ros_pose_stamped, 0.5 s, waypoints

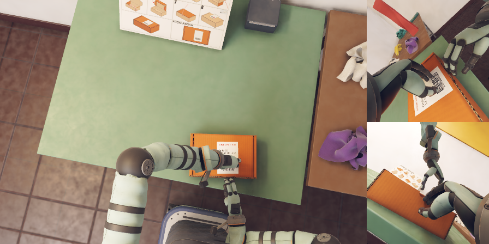R 361 -25 838, 72 33 -61, 64 0 76, 18, tips 13 24 104, 18 55 105, 4 54 105. L 428 -14 875, 0 0 -100, -26 97 0, 25, tips 13 -21 105, 18 -58 106, 4 -59 106. Base. Camera 319 121 2160, 18 4 -98, 18 -98 0
right_pose: {position: {x: 0.3613, y: -0.0253, z: 0.8376}, orientation: {x: 0.582, y: 0.682, z: 0.402, w: 0.186}}
right_gripper: {position: 0.0178}
right_thumb: {thumb_x: 0.0132, thumb_y: 0.0240, thumb_z: 0.1040}
right_index: {index_x: 0.0177, index_y: 0.0546, index_z: 0.1054}
right_middle: {middle_x: 0.0040, middle_y: 0.0542, middle_z: 0.1054}
left_pose: {position: {x: 0.4276, y: -0.0136, z: 0.8752}, orientation: {x: 0.131, y: -0.991, z: 0.000, w: 0.000}}
left_gripper: {position: 0.0247}
left_thumb: {thumb_x: 0.0133, thumb_y: -0.0210, thumb_z: 0.1047}
left_index: {index_x: 0.0183, index_y: -0.0578, index_z: 0.1058}
left_middle: {middle_x: 0.0040, middle_y: -0.0589, middle_z: 0.1060}
base: {forward: 0.0000, left: 0.0000, turn_left: 0.000}

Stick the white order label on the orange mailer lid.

right_pose: {position: {x: 0.3616, y: -0.0257, z: 0.8372}, orientation: {x: 0.582, y: 0.682, z: 0.402, w: 0.185}}
right_gripper: {position: 0.0179}
right_thumb: {thumb_x: 0.0132, thumb_y: 0.0247, thumb_z: 0.1041}
right_index: {index_x: 0.0176, index_y: 0.0541, index_z: 0.1054}
right_middle: {middle_x: 0.0030, middle_y: 0.0552, middle_z: 0.1054}
left_pose: {position: {x: 0.4963, y: -0.0175, z: 0.8647}, orientation: {x: 0.130, y: -0.991, z: 0.000, w: 0.001}}
left_gripper: {position: 0.0238}
left_thumb: {thumb_x: 0.0128, thumb_y: -0.0207, thumb_z: 0.1042}
left_index: {index_x: 0.0181, index_y: -0.0572, index_z: 0.1050}
left_middle: {middle_x: 0.0030, middle_y: -0.0577, middle_z: 0.1057}
base: {forward: -0.0001, left: 0.0001, turn_left: 0.000}
